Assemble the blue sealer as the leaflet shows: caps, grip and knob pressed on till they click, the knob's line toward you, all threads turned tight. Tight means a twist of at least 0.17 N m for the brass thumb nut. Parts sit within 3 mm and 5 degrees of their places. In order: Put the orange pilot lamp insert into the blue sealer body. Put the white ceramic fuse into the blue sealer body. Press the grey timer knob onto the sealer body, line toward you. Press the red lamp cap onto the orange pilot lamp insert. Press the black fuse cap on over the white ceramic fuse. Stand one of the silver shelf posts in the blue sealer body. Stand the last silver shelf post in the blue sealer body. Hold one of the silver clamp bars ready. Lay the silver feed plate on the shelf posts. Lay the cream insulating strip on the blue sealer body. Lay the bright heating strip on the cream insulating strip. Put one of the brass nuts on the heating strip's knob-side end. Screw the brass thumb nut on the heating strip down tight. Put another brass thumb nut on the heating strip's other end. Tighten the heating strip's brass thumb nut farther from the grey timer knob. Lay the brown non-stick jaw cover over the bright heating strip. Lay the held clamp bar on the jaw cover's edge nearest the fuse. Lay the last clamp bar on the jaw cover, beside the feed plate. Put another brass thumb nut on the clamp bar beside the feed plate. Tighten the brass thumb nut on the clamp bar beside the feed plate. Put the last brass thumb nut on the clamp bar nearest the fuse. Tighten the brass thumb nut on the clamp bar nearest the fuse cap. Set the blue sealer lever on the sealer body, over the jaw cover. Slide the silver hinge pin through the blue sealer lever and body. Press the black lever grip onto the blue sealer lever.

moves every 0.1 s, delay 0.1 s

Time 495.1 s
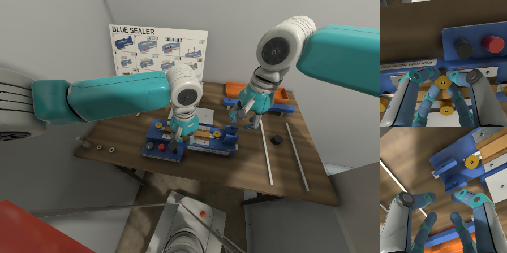C555 R542577305502600500490500599034t500476623i524500623m500523623r477500623e587511250 L496594300500600500411500454017t500515623i516500623m500485622r486500623e429532276 E520555

L499499500500518500500
L499499499500512500500
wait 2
L500498499t500479487i469500479m500528481r530500479
L500497499t500492496i488500494m500511495r512500494
Lt500501500i501500500m500499500r499500500
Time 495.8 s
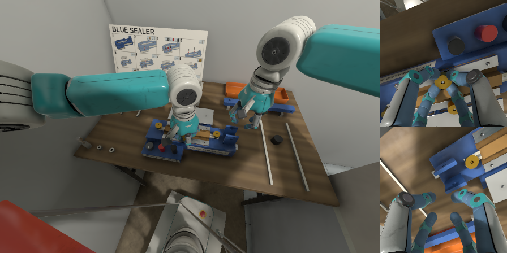C555 R541577305502600500490500599034t500476623i524500623m500523623r477500623e587511250 L496594300500600500404500472017t500515623i516500623m500485622r486500623e428531279 E520555

Lt500502500i502500500m500498500r498500500
Lt500503500i503500500m500497500r497500500
L500498500t500504499i503500499m500497499r497500499
L500498500t500507499i507500499m500492499r491500499
Lt500506500m500494500
